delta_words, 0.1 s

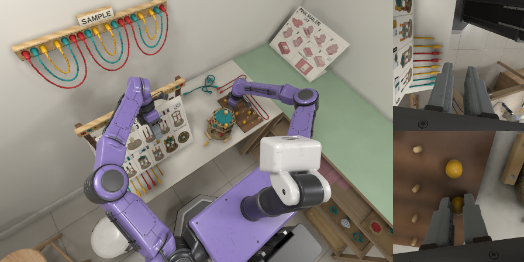R 306 1065 694, 0 100 0, -55 0 -84, 17. L -88 784 367, 28 87 -41, 50 -50 -71, 19. Base. Camera 1096, 8 89 44, 100 -9 0

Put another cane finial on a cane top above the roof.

R left 2 up 30 near 2 tipaway 0 close 4 L right 0 B500500500
